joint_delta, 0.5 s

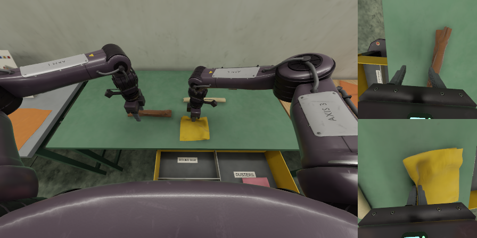R joints 94 16 -118 78 -66 13 67, 518 -87 906, -7 1 -100, -99 9 7, 3. L joints 97 43 -100 99 -84 4 55, 488 199 1002, 0 0 -100, 100 -2 0, 60. Torso joints 794. Base. Head 0 56. Camera 128 1 1492, 55 0 -83, 0 -100 0

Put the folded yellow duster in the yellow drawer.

R520516514536487491515497 B500500500
